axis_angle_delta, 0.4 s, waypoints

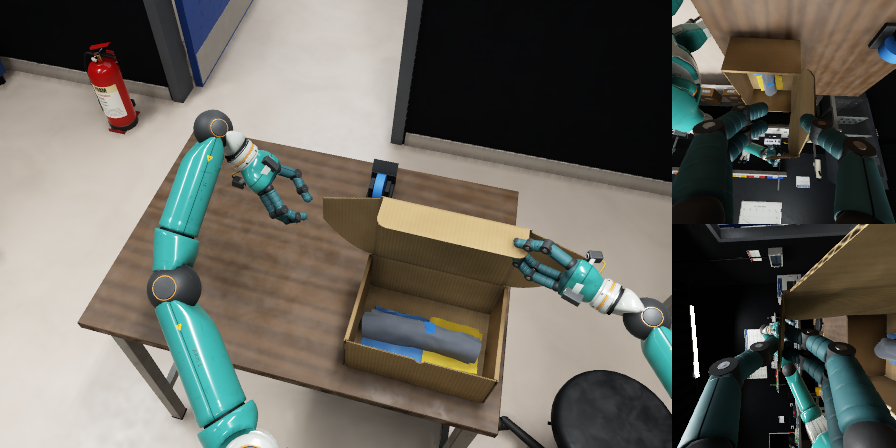R 551 -145 355, 37 93 0, 1 0 -100, 3, tips 0 -13 146, 12 9 146, -12 5 144. L 566 288 317, -2 -70 -71, 100 -2 0, 35, tips 0 27 145, 12 -25 147, -12 -26 147. Base. Camera -82 41 1184, 58 15 -80, 27 -96 1

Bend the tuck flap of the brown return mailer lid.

right position: 0.2 0.0 1.1; rotation: -0.01 1.00 0.00 13.2; gripper: 2.5; thumb: 0.0 -1.4 -0.1; index: 0.0 1.4 0.0; middle: 0.0 1.7 0.3
left position: 0.0 0.0 0.0; gripper: 3.5; thumb: 0.0 0.0 0.0; index: 0.0 0.1 -0.1; middle: 0.0 0.0 0.0
base: 0.0 0.0 0.0
